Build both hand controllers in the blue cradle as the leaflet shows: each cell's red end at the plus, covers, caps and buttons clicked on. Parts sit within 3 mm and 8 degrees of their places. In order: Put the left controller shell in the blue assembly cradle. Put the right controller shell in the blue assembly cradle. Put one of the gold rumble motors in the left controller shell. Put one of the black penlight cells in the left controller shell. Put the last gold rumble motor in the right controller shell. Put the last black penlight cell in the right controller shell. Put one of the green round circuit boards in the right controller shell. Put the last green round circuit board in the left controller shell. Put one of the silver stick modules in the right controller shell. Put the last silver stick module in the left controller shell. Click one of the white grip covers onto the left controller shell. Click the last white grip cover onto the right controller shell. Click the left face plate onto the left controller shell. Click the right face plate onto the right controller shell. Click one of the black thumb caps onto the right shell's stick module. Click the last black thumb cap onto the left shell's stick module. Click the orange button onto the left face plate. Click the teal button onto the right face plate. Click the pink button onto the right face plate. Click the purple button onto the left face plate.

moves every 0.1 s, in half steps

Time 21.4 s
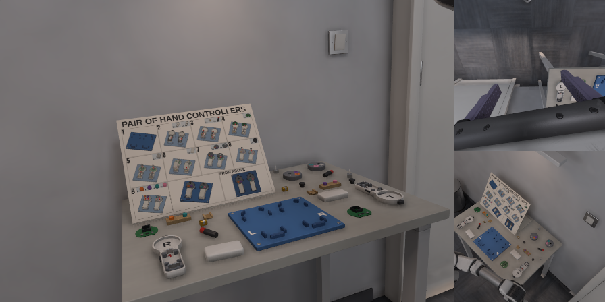C514 R658512405500600500413500450110e583472358

hold
B503502499
B510506496
B520512491
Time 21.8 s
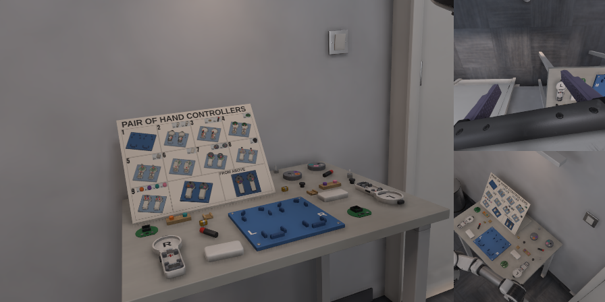C514 R656511406500600500413500451110e582472359

B530518486
B540523482
B547527478
B553530476
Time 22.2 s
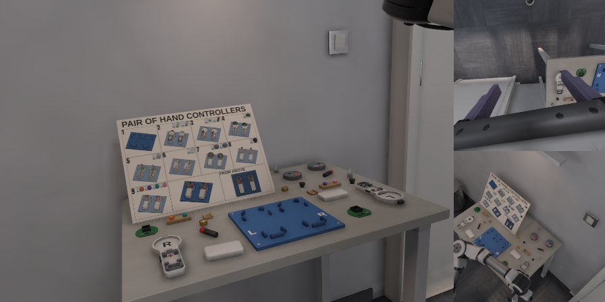C514 R648512417500600500410500456110e572472372

B557533474
B560534473
B561534472
B559533473
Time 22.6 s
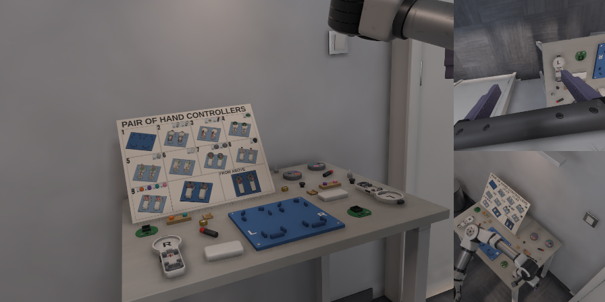C514 R637512434500600500407500463110e558472394

B555531475
B549529477
B543525480
B535520484
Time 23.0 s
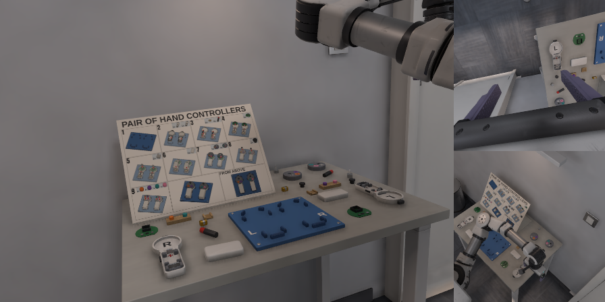C514 R629512447500600499405500469110e547472415

B526515489
B515509493
hold
hold
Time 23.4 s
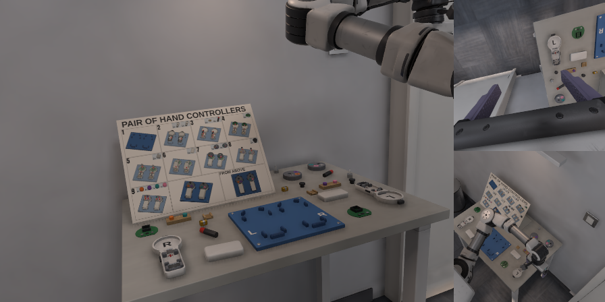C514 R627512451500600499405500470110e543472422

hold
hold
hold
hold
hold
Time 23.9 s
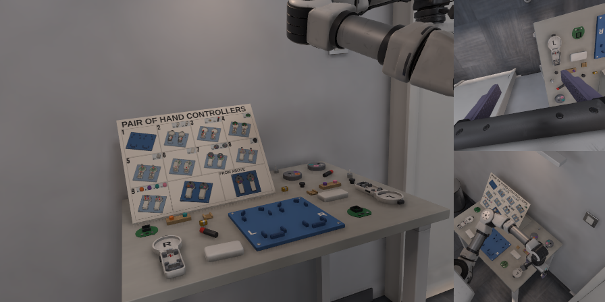C514 R627512451500600500405500470110e544472422

R483494503500500500460
R462490507500500500460
R433490512500500500460
R410494517500498500460
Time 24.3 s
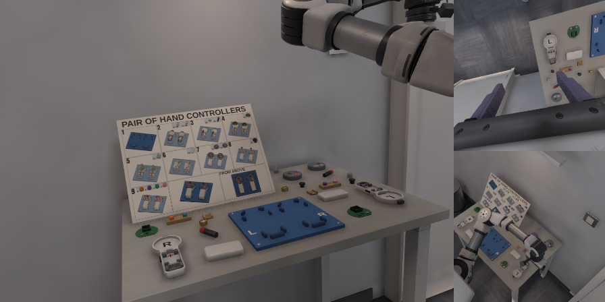C514 R620510452500600500404500470087e539473418

R401500517500498500467
R407510516
R419538513e450528460
R433568512e454514455
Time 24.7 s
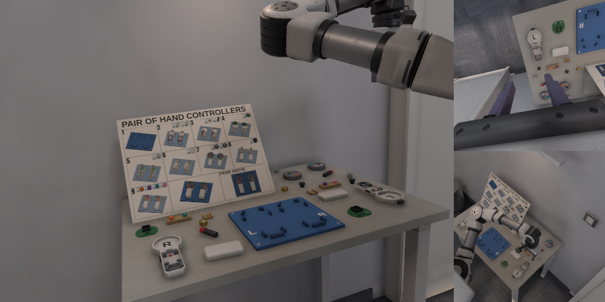C514 R601513456500600500405500470054e527479409

R450598509e461520463
R463616508501498502500
R475628505
R481630504
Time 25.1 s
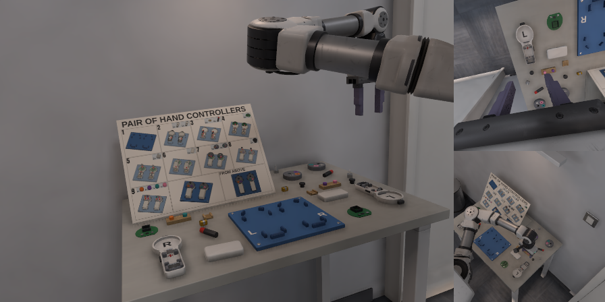C514 R592536457500600500405500469054e520486404

R488628503
R492626502
R497618502
R498602501
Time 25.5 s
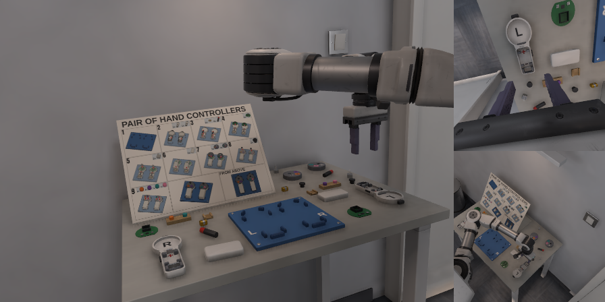C514 R590562458500600500405500469054e517499404

R498572501
R498546501
R500522500
hold
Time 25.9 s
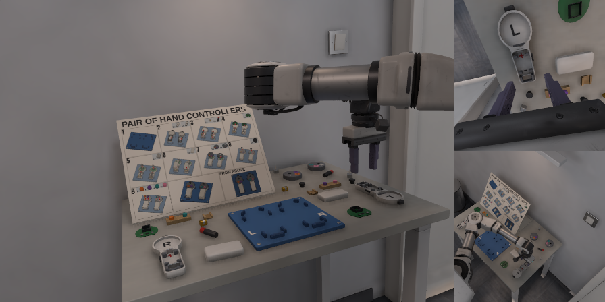C514 R590573458500600500405500469054e517504405

hold
hold
R505516497
R511532491500502500500
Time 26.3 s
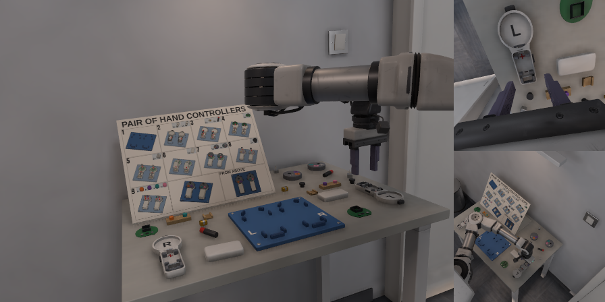C514 R591575457500600500405500469054e518505405

R514542489
R512540493
R505538497
R502534499
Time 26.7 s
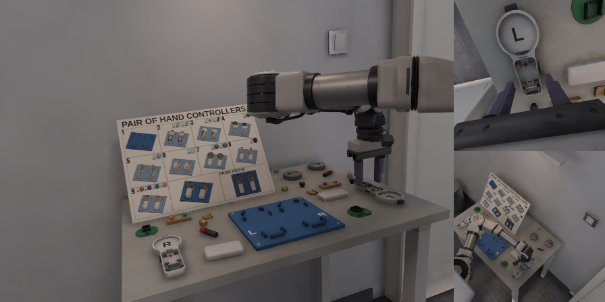C514 R593583456500600500405500470054e518509406

R500528500
R500522500
R500514500
R500506500
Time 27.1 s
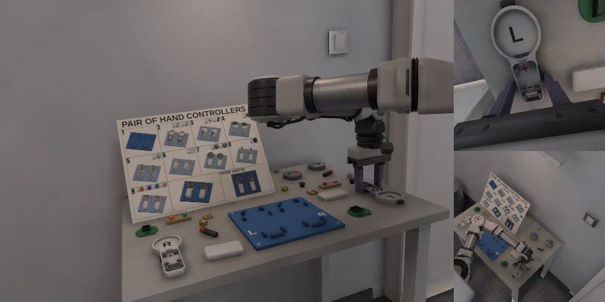C514 R593587456500600500405500470054e519511407

hold
R500500500500500500474
hold
hold
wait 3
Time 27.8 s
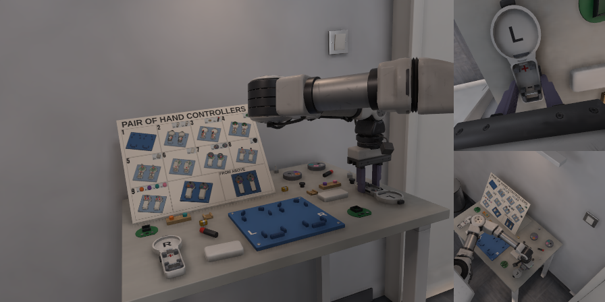C514 R593587456500600500405500470039e519511407

hold
hold
R496480498500496500500
R490458495500488500500e490484487
R471446483500466500500e475480466
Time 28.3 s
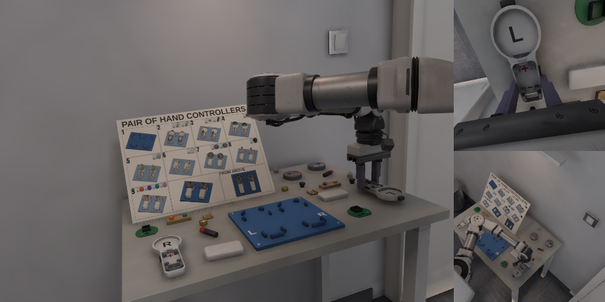C514 R592583455500600500406500466039e518510405

R449450470500444500500
R429462459500420500500
R417474452500406500500
R413486448500400500500
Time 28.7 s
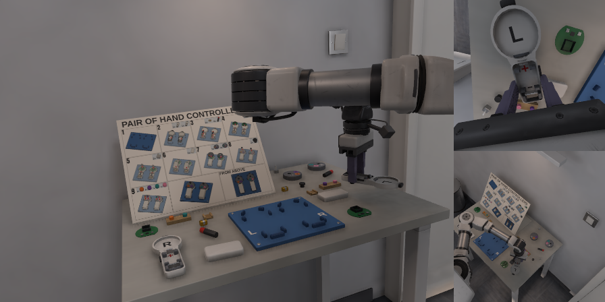C514 R579575448500600500435500424039e509506390

R412494446499398498500e461502393
R412498446499398498500e466508390
R412500446500398500500
R410502447500398500500
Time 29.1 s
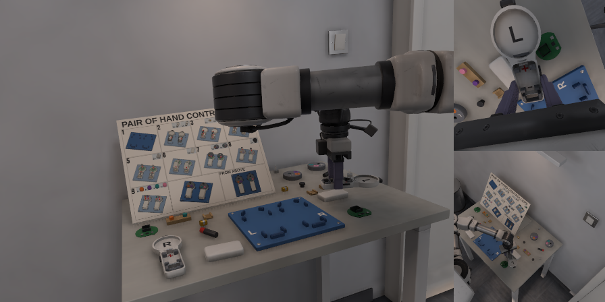C514 R561574436501600500503500400039e502506367

R410502447500398500500
R411500449500396500500
R413498448500398500500
R412500446500398500500
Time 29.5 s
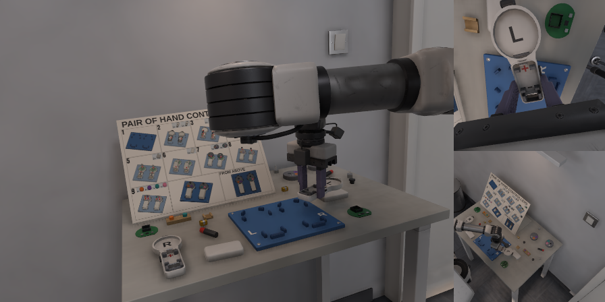C514 R543574426501600501569500428039e502505345

R412502446500398500500e512508407
R413504448500398500500
R416508450500402500500
R425512456500414500500
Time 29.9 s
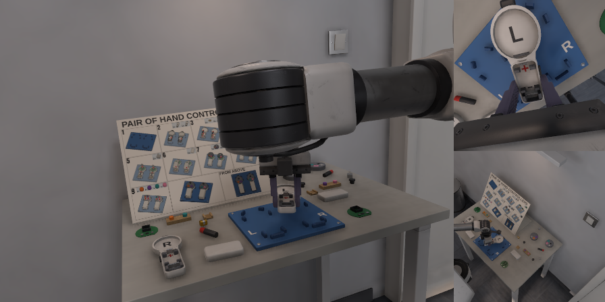C514 R525575415500600501600500492039e506507326

R439518464500430500500
R460522475500454500500
R477524486500474500500
R492516495500488500500
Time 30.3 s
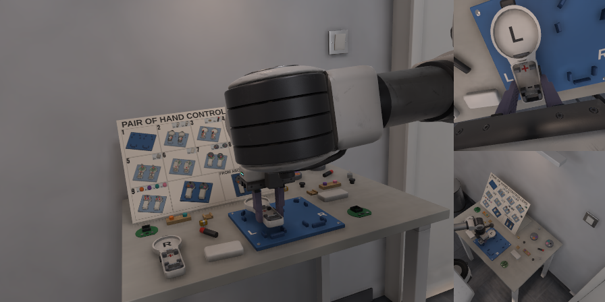C514 R515579409501600501596499529039e508509319

R497506499
hold
hold
R501506502
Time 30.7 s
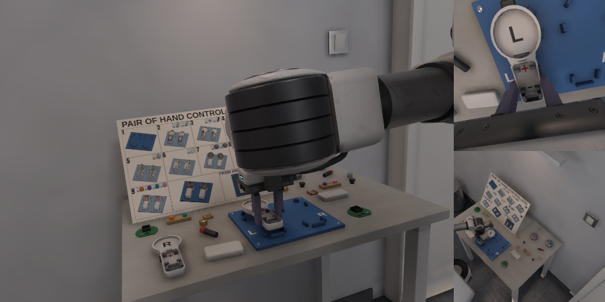C514 R515580409501600501595499531039e508509319

R503514505499500498500
R503518505
R499516503
R498514501
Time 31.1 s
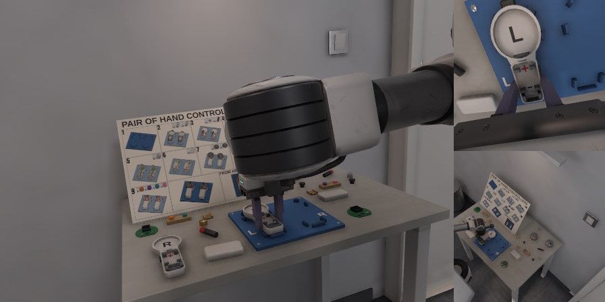C514 R515584410501600500595499531039e508511320

R500510500
R500506500
hold
R500502500
hold
R500502500500502500510
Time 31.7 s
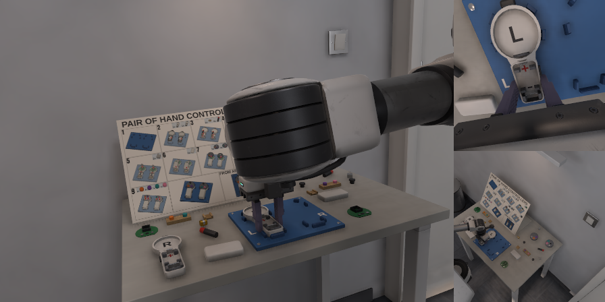C514 R515585410501600500595499531039e508511321

R500502500500500500505
hold
hold
hold
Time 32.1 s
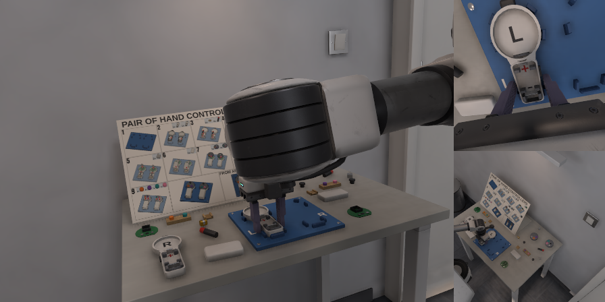C514 R515585410501600500595499531044e508511321

hold
hold
hold
R500480500
R499460498
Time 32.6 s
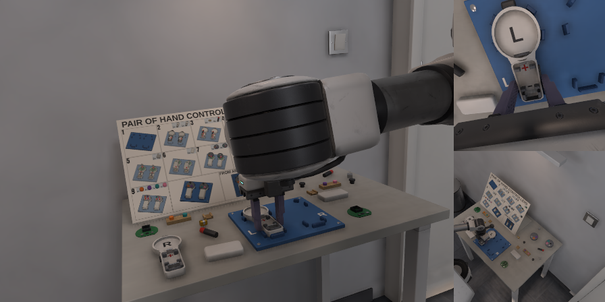C514 R515582410501600500595499531044e508511320

R487454494
R467460485e506482483
R435472469e514490468
R406482456500500500510e515492458
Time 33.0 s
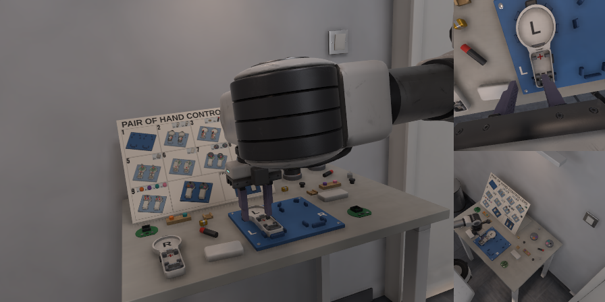C514 R506575405501600500595499531044e509507317

R388490446e519496461
R381498441
R376502441
R378504440
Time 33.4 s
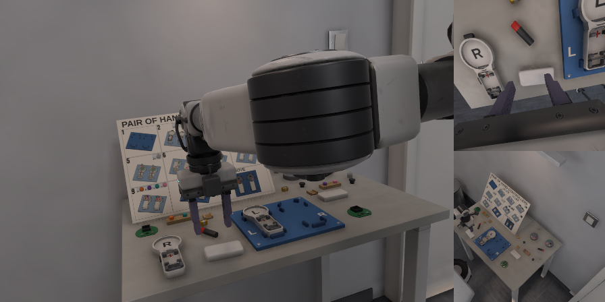C514 R481575394501600500595499530054e513506310

R388512446
R405522454
R436530471
R466530486
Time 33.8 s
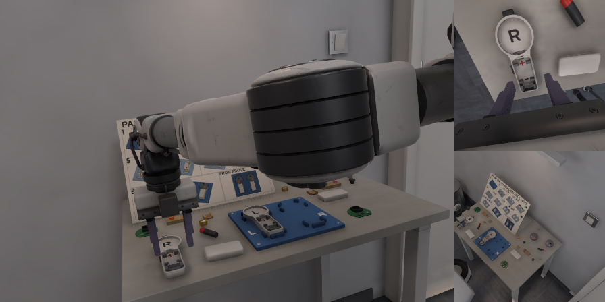C514 R464579385502600500595499531054e513508310

R488518496499500503500
R497506499
hold
hold
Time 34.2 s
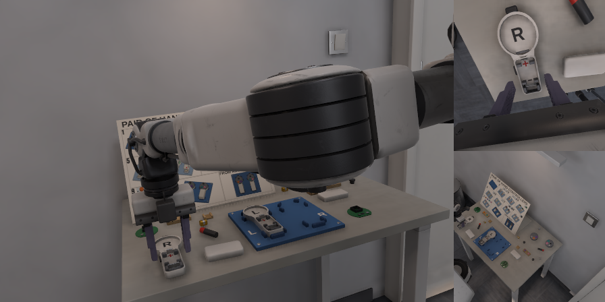C514 R463581385500600500595500531054e512509310

R501516502
R501530502
R500534500
R498526501
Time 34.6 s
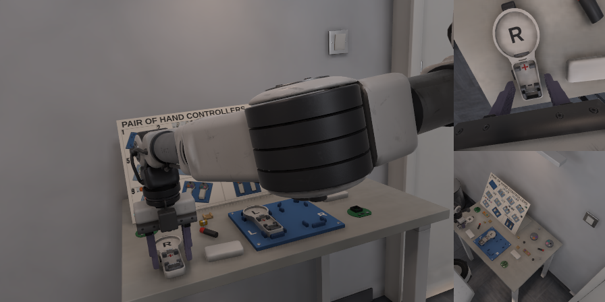C514 R463586385500600500595500531054e512511311

R500516500
hold
hold
R500498500500500500474
hold
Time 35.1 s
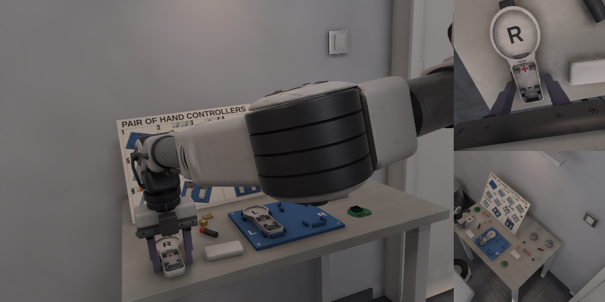C514 R463587385500600500595500531054e512512311

hold
hold
hold
hold
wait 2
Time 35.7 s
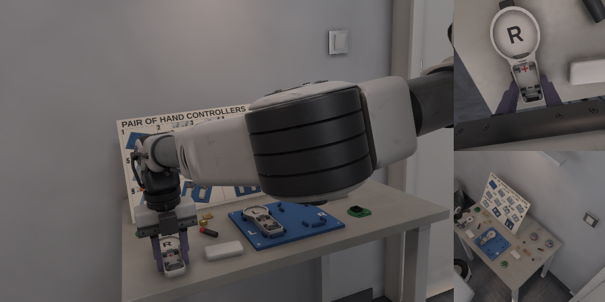C514 R463587385500600500595500530039e512512311

R504480502
R513458506
R545444520e504478491
R579446534
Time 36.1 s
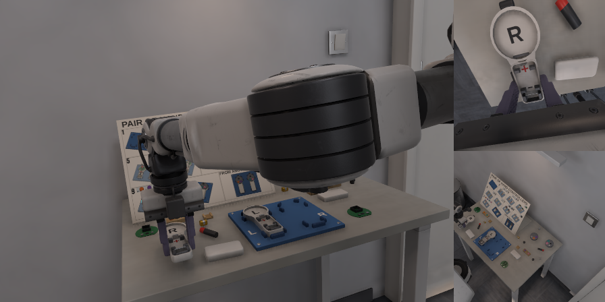C514 R469579388500600500595500531039e513509310

R607460546
R621476551
R628492554
R629498556
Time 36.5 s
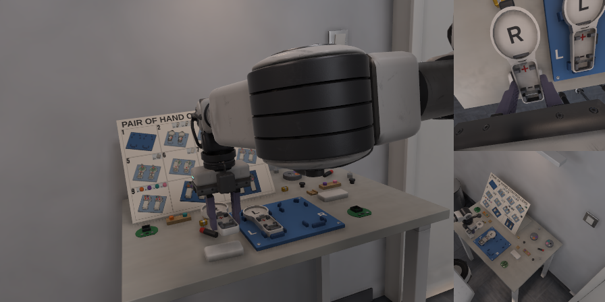C514 R494574398500600500595500531039e513505310

R629502556e482506536
R631502555e478512546
R631502555
R628504554
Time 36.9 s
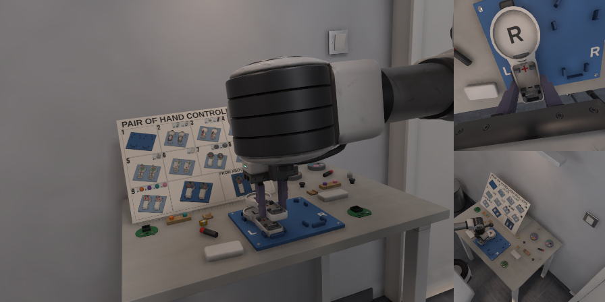C514 R521575409500600499595500531039e508507319

R617512551
R601518544
R570524531
R540526516
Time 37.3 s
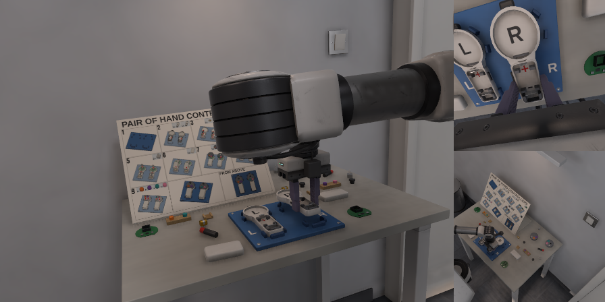C514 R539579417501600499595500531039e503509334

R516516507
R504506502
hold
hold
R499510498500502500500
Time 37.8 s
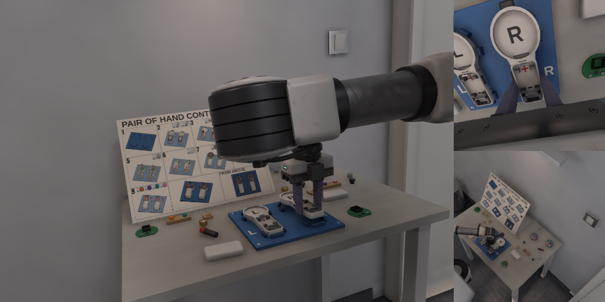C514 R540580418501600499595499531039e503510336

R499520498500504500500
R499522498
R500518500
R500510500
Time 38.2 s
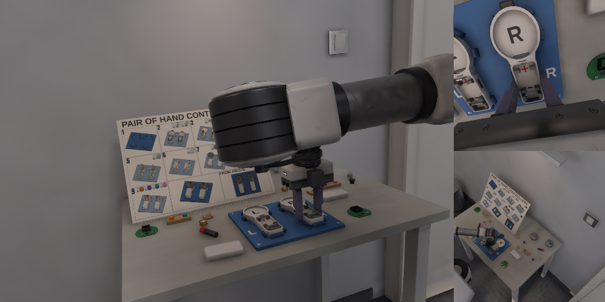C514 R540584417501600499596499529039e503512336

hold
hold
R500502500500500500510
R500502500500500500505
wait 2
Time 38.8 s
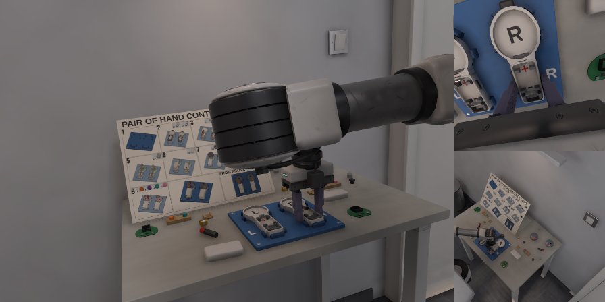C514 R540585417501600499596499529049e503512336

hold
hold
hold
hold
R500480500e500496496
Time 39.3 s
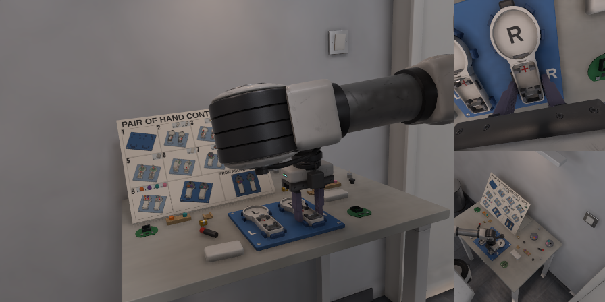C514 R540585417501600499596499529044e503512336

R498462501e500488496
R489456502
R472462503500498500500
R440472508500496500500
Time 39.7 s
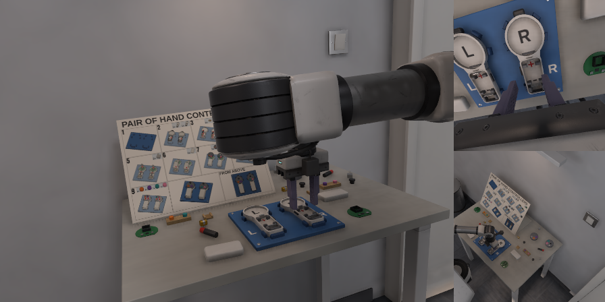C514 R536576418501600500595499530044e503509334

R409480512500494500488
R388488516500492500500
R378494517500492500500
R374498520500492500500
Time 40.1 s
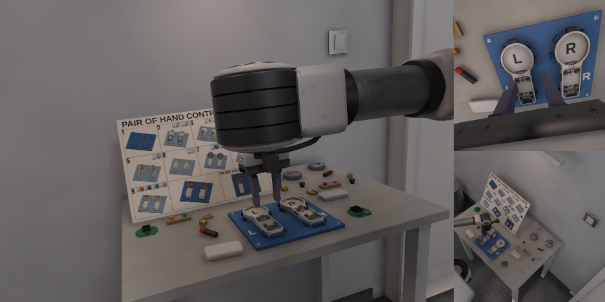C514 R513574421501600499594499535038e504507332

R374500520501492502500e497504514
R373504518501492502500e496510524
R376510519501492502500e494510529
R389520517501492502500
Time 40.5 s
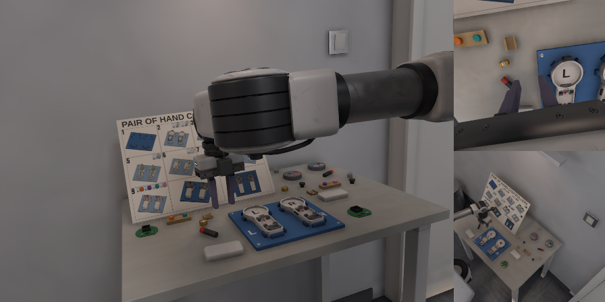C514 R487575425501600500592499540032e503508336

R410530514501494502500
R442534509
R473532505499498503500
R492520502
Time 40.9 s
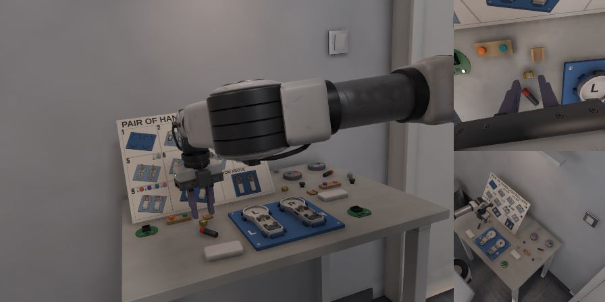C514 R476582426501600500591500542032e502511341

R498508501
hold
hold
R501514502
R501526502502500499468
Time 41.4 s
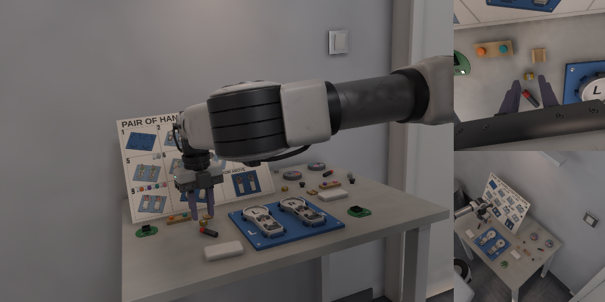C514 R476583427500600500591500543032e502512341

R500524500
hold
hold
hold
